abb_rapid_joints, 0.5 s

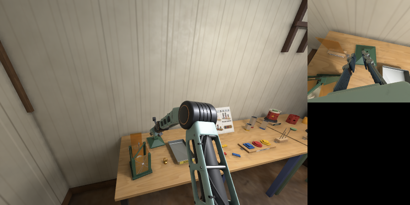R joints 2 44 15 92 -10 2 -26, 750 142 198, 65 22 -72, 55 -80 25, 24. Torso joints 430. Base. Camera 13 136 784, 93 0 -37, 0 -100 0
MoveAbsJ [2.1,44.1,14.8,91.9,-9.9,2.0,-25.7], vmax, fine, tool0;
g_MoveTo 24.4;
Set_torso [429.5];
Set_base [0.0,0.0,0.0];

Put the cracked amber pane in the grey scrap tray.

MoveAbsJ [-0.4,32.9,20.0,88.5,-15.3,36.5,-45.9], vmax, fine, tool0;
Set_base [-0.2,0.0,0.0];
